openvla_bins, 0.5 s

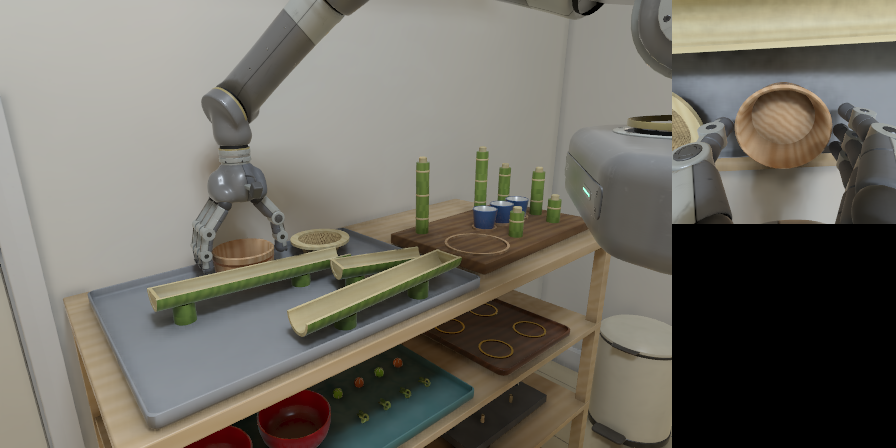R -187 51 905, 3 96 28, -86 16 -48, 139, tips 0 -82 176, 30 80 178, 0 80 178, -30 80 178. Base. Camera 355, -4 -96 -29

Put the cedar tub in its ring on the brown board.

128 128 128 128 128 128 188 128 135 128 128 112 128 128 117 128 128 112 128 128 128 128
